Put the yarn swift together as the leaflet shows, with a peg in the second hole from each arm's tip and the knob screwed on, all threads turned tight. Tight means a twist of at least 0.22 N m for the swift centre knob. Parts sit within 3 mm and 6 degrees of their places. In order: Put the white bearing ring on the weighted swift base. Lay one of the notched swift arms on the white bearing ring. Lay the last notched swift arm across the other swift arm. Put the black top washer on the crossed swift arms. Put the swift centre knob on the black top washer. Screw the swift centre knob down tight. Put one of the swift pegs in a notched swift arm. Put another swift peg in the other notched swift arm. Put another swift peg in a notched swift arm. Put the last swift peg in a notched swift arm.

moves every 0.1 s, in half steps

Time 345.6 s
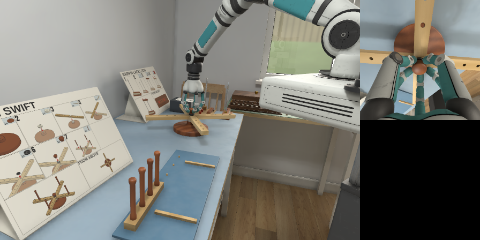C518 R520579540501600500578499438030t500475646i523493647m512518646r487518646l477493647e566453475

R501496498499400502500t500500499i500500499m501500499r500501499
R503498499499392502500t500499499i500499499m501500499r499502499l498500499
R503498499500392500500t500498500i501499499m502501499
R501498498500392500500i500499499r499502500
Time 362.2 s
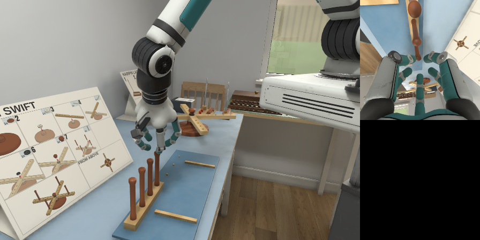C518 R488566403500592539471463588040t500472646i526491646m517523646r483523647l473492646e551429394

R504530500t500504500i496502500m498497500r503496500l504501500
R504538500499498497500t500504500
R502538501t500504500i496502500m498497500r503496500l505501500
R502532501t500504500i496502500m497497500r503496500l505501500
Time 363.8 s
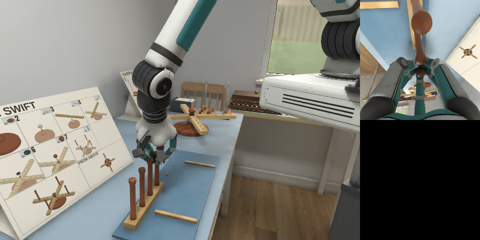C518 R488577403501592539469463588010t500487647i513496647m508511647r493510648l489496647e545436393

R502476501r509487491
R503470504
R504464513
R507460530
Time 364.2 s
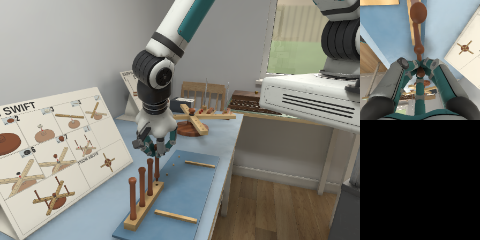C518 R488571404501592539470464588009t500487646i512496647m508510646r493509647l489497647e548432394

R510466564500498500500
R512472596499496502500
R515474617497494501500
R516472627496490500500
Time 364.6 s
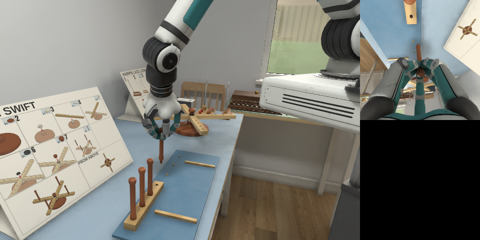C518 R491565422499593537467464588009t500487646i512496647m508510646r493509647l489497647e553426404

R517472630496490500500
R518472628496490500500m494492495l513503493
R518474628496488500500
R517474630496486500500
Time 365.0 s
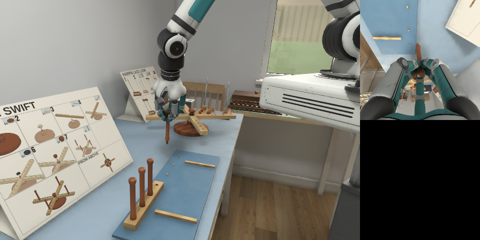C518 R494560450497594533460468586009t500487646i512496647m508510646r493509647l489497647e560421419

R517476630494486499500
R519480631495486497500
R519484631495486497500
R517486630496486500500
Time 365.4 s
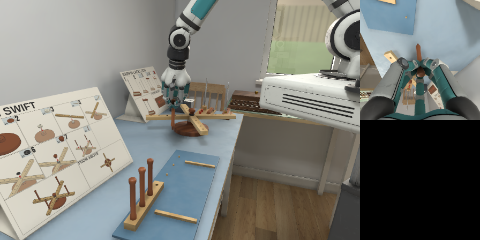C518 R498556478495596528451474583009t500487646i513496647m508510646r493509647l489497647e564421432

R519490631496486500500
R519492631495486497500
R519496631495486497500
R516496632495486497500
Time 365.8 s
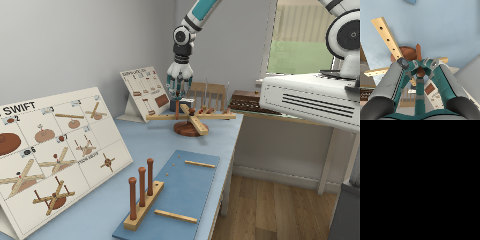C518 R502555506493597522442478579009t500487646i513496647m508510646r493509647l489497647e566425446

R518498632495486497500
R519498631496486498500t500509495i485505491m494493495r509488491
R519498631496486498500
R517496630496488498500
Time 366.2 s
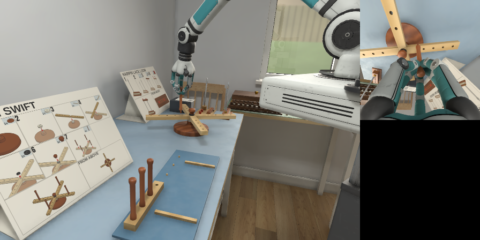C518 R506555535493598517434483573009t500487646i513496647m508510646r493509647l489497647e566436461

R517498630496490498500
R518498628496490498500
R517500616496490498500
R514500601498492499500
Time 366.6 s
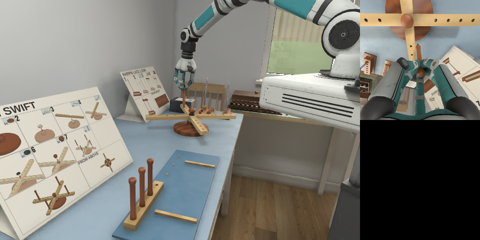C518 R509555559494599513429486569009t500487646i513496647m508510646r493509647l490497647e567454476

R511502584
R509504570502498501500
R510506556
R507510539
